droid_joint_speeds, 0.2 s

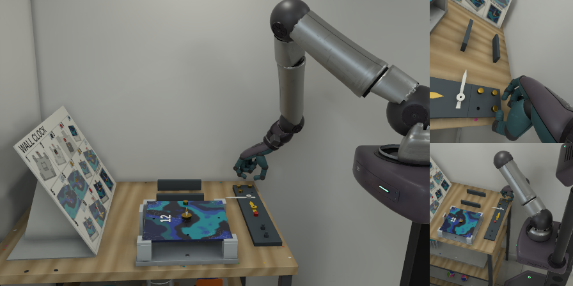R joints 34 58 -37 111 -62 -48 49, 334 -380 877, 0 1 -100, 90 -44 0, 12, tips 17 28 106, 17 66 108, 6 44 74, -10 40 66, -21 39 60. Torso joints 775. Base. Camera 599 789 1352, -12 -95 -28, -99 11 4

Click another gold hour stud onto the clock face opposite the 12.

[0.01, 0.02, 0.01, -0.01, 0.01, 0.00, -0.01, 0.88, 0.000, 0.000, 0.000, 0.000, 0.000, 0.000, 0.000, 0.000, 0.000, 0.000, 0.000, 0.000, 0.000, 0.000, 0.000, 0.000, 0.000, 0.000, 0.00]
